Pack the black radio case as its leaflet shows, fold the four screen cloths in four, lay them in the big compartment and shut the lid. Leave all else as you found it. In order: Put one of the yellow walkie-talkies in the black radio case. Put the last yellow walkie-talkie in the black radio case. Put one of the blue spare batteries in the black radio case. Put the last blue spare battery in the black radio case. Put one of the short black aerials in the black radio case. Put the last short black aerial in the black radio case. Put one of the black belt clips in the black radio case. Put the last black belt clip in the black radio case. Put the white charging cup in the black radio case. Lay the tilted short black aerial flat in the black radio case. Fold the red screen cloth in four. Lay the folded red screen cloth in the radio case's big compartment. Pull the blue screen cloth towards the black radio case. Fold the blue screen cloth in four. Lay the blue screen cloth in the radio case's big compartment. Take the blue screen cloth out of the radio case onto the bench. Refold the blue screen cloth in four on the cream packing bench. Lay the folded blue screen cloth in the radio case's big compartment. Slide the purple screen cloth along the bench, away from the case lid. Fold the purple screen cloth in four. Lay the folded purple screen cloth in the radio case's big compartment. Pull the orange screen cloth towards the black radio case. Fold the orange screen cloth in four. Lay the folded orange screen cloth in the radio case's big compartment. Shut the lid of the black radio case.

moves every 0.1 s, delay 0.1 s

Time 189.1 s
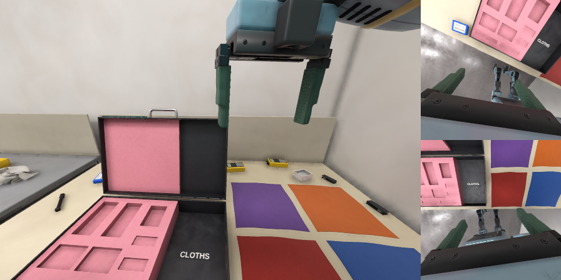C521 R519513298499600500599501516110e584496278 L423539272501600499599499516110e382494207 E491520

hold
E500509
E518513
E551511
E590505
E621501
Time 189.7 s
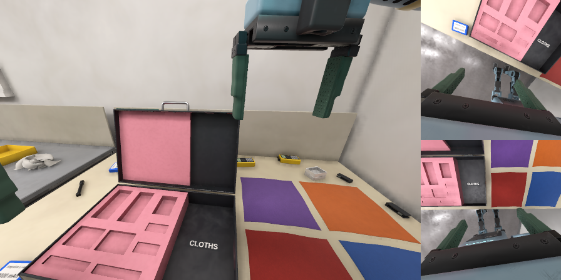C523 R531512294499600500600501499110e591495263 L432538284501600499600499499110e380493228 E501523

E641500
E630518
E585558
E542584
E514585
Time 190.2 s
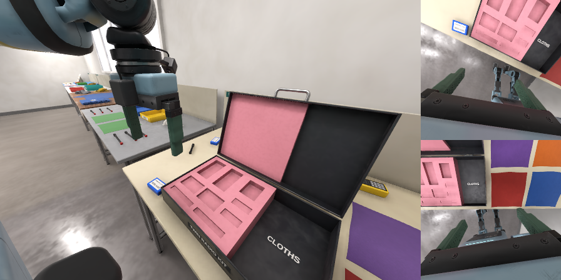C533 R563507267500600501583501445110e597490208 L475534313500600499583499444110e401488293 E534533

E504559
hold
hold
hold
hold
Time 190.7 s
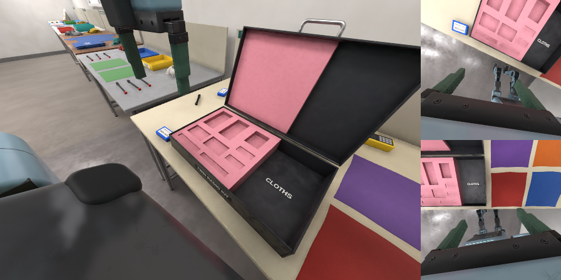C545 R564503268500600501582501443110e597486208 L476529315500600499582499443110e402484297 E535545

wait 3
E490500
E472499
E458498
E460498
hold
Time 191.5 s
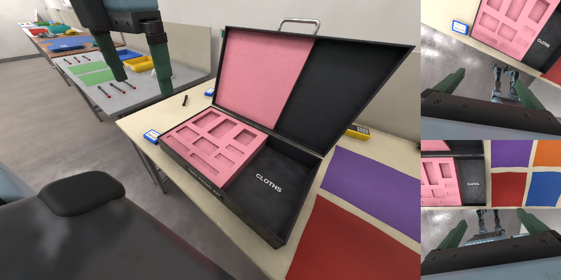C545 R558503276500600500589501455110e598486221 L465529311500600499589499455110e394484283 E527545

hold
hold
hold
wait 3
B501499503
B506497514
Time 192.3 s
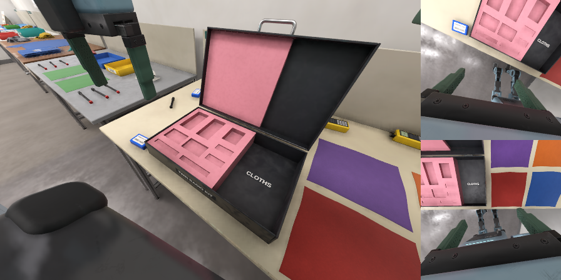C545 R556503278500600501591501459110e599486226 L461529309500600499591499459110e392484278 E525544

B512494529
B518492543
B523489554
B527488563
B529487570
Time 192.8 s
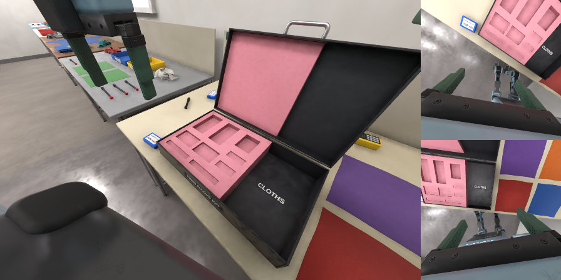C545 R556503278500600501591501459110e599486226 L461529309500600499591499459110e391484278 E525544

B530487572
B530486571
B528487566
B524489558
B520491548
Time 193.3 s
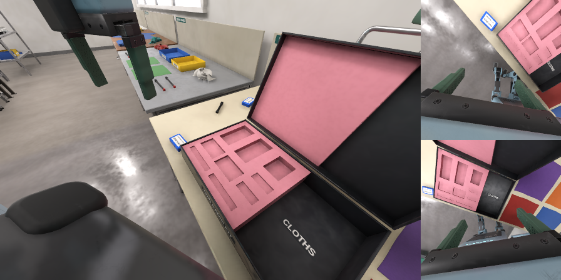C545 R556503278499600500591501459110e598486225 L461529309500600499591499459110e391484278 E525545

B514493535
B508496520
hold
hold
hold
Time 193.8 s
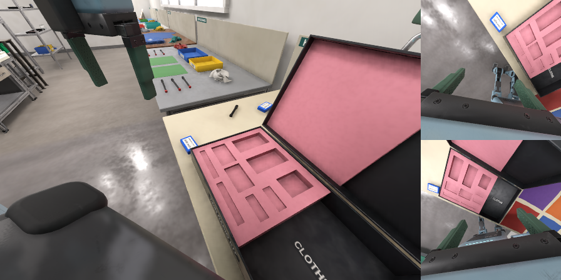C545 R556503278500600500591501459110e598486226 L461529309500600499591499459110e391484278 E525544

hold
hold
hold
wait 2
R500500500500500501500
R499501500500500503500
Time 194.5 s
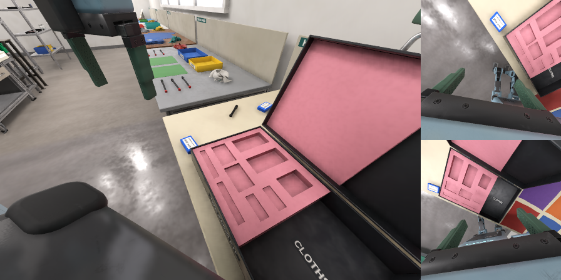C545 R556503278499600500591501459110e599486225 L461529309500600499591499459110e391484278 E525544

R498503500500501506500
R497504501500501509500
R496504501500502512500
R495503500499503516500
R494503499499503520500
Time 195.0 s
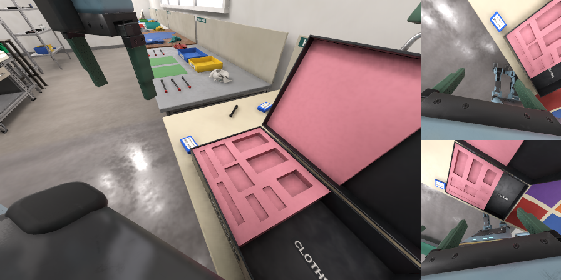C545 R554504279483599501589515457110e604491225 L461529309500600499591499459110e391484278 E525544

R493501499499505523500e521517491
R493497499498506526500
R495492498497508529500
R498488498496509532500
R502483498495511534500
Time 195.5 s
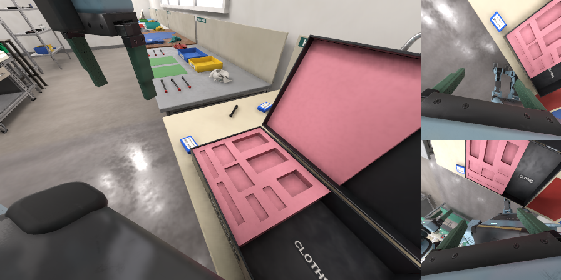C545 R551502278440580502567552446110e617503220 L461529309500600499591499459110e391484278 E525544

R507477498493513536500
R514472499491514538500
R522468500489515539500
R533466501487517541500
R544465501486518542500
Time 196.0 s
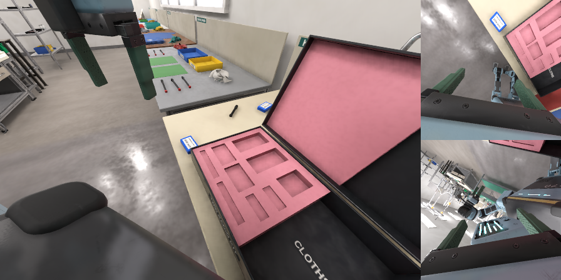C545 R559488278404524515505567426110e629521206 L461529309500600499591499459110e391484278 E525544

R555467501485518543500
R565471501483518543500
R574477501482518544500
R581485499481517544500
R585495496480517544500
